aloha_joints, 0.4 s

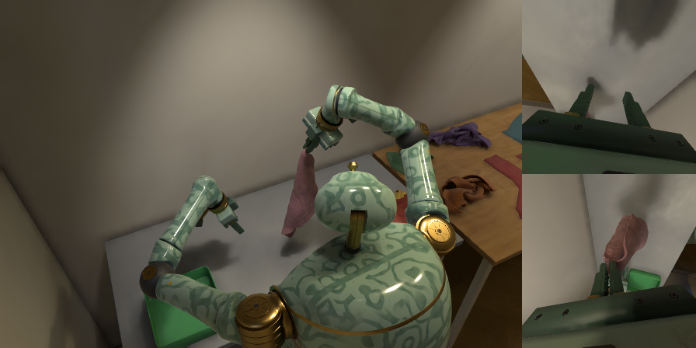R joints 124 33 -61 104 149 -136 26, 475 -118 439, 42 18 -89, -88 -13 -45, 4. L joints 89 37 -68 95 126 -103 -6, 542 113 172, 1 -40 -92, 100 -7 4, 53. Torso joints 243. Base. Camera -336 409 1152, 70 -32 -64, -45 -89 -6
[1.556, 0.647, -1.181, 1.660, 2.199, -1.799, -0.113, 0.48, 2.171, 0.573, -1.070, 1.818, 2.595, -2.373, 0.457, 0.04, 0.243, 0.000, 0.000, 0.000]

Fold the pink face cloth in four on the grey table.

[1.486, 0.703, -1.060, 1.687, 2.250, -1.674, -0.203, 0.48, 2.166, 0.578, -1.037, 1.819, 2.579, -2.366, 0.195, 0.01, 0.242, 0.000, 0.000, 0.000]
